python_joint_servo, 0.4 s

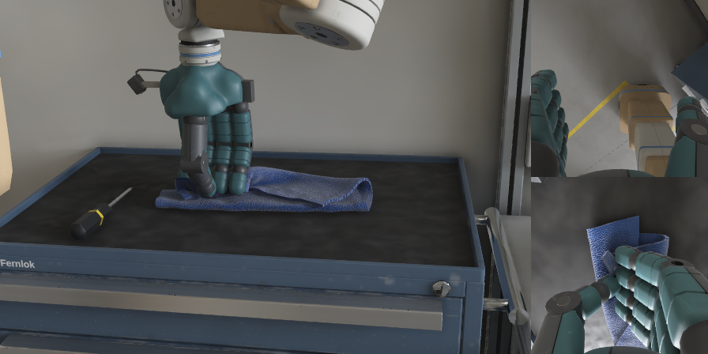R joints -4 61 94 60 -88 52, 362 -574 41, 0 -2 -100, 64 -77 1, 0, tips 0 -12 179, 43 5 183, 14 5 183, -14 5 183, -43 5 183. L joints 49 13 57 15 -104 97, 653 241 98, 0 0 -100, 0 -100 0, 156, tips 0 97 180, 43 -93 183, 14 -93 183, -14 -93 183, -43 -93 183. Torso joints 728. Camera -586 -41 407, 79 -53 -32, -56 -82 -3
right.servo_j([-0.078, 1.066, 1.640, 1.045, -1.528, 0.915])
right.gripper.move(0.000)
right.move_thumb(0.000, -0.012, 0.179)
right.move_index(0.043, 0.005, 0.183)
right.move_middle(0.014, 0.005, 0.183)
right.move_ring(-0.014, 0.005, 0.183)
right.move_little(-0.043, 0.005, 0.183)
left.servo_j([0.861, 0.226, 0.988, 0.260, -1.822, 1.696])
left.gripper.move(0.156)
left.move_thumb(0.000, 0.097, 0.180)
left.move_index(0.043, -0.093, 0.183)
left.move_middle(0.014, -0.093, 0.183)
left.move_ring(-0.014, -0.093, 0.183)
left.move_little(-0.043, -0.093, 0.183)
torso.move(0.728)

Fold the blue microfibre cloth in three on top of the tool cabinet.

right.servo_j([-0.122, 1.082, 1.690, 1.057, -1.508, 0.891])
right.move_thumb(0.000, 0.016, 0.164)
right.move_index(0.043, -0.007, 0.178)
right.move_middle(0.014, -0.007, 0.178)
right.move_ring(-0.014, -0.007, 0.178)
right.move_little(-0.043, -0.007, 0.178)
left.servo_j([0.862, 0.226, 0.987, 0.259, -1.821, 1.696])
